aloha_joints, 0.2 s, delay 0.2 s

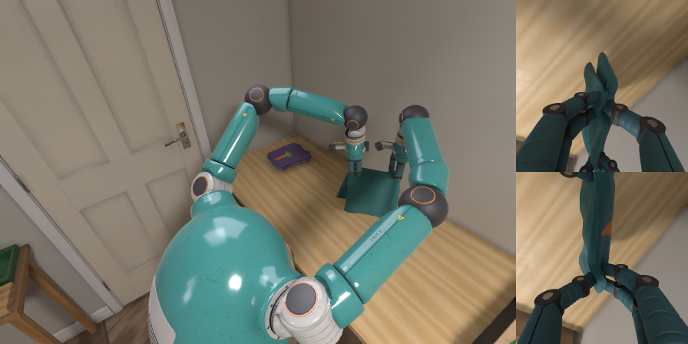R joints 128 33 -77 49 103 -91 4, 643 -13 1046, 12 15 -98, 74 64 19, 1, tips 0 -13 144, 12 6 146, -12 4 146. L joints 154 48 -117 88 -59 72 98, 558 83 1046, 21 7 -98, 74 64 20, 0, tips 0 8 143, 12 -7 146, -12 -7 148. Torso joints 405. Base. Camera -89 -435 1654, 36 72 -59, 84 -52 -12
[2.683, 0.837, -2.041, 1.532, -1.031, 1.260, 1.704, 0.00, 0.000, 0.008, 0.143, 0.012, -0.007, 0.146, -0.012, -0.007, 0.148, 2.233, 0.584, -1.338, 0.863, 1.797, -1.582, 0.074, 0.01, 0.000, -0.013, 0.144, 0.012, 0.006, 0.146, -0.012, 0.004, 0.146, 0.405, 0.000, 0.000, 0.000]

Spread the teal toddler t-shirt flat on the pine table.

[2.676, 0.822, -1.990, 1.577, -0.997, 1.292, 1.990, 0.00, 0.000, -0.017, 0.128, 0.012, 0.013, 0.135, -0.012, 0.019, 0.134, 2.227, 0.553, -1.325, 0.813, 1.813, -1.650, -0.161, 0.00, 0.000, 0.015, 0.128, 0.012, -0.016, 0.134, -0.012, -0.017, 0.134, 0.406, 0.000, 0.000, 0.000]
